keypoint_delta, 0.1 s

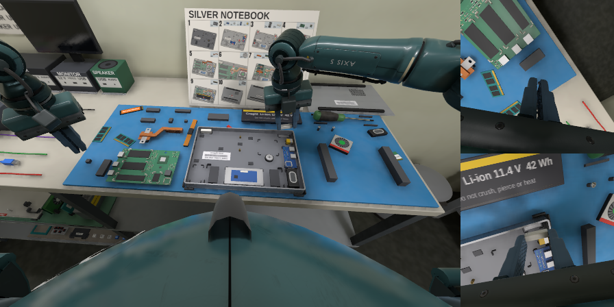R 163 371 404, 22 97 -1, 97 -22 -6, 33. L -366 340 292, 0 100 0, -82 0 -57, 4. Base. Head 0 52. Camera 440, 0 78 62, 100 0 0

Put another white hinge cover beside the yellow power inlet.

R500507499512497499488503501 L500500500496500497503500502 B500500500
